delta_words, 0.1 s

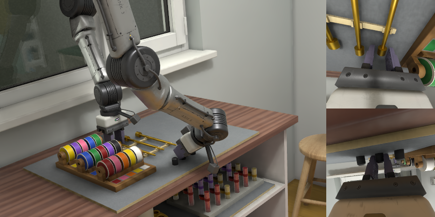R 1 595 1376, -55 64 53, -70 0 -72, 18. L -220 606 1528, 1 100 0, -70 0 -71, 30. Camera 628, -3 31 95, 100 10 0

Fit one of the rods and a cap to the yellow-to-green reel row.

R right 0 close 8 L right 0 close 20
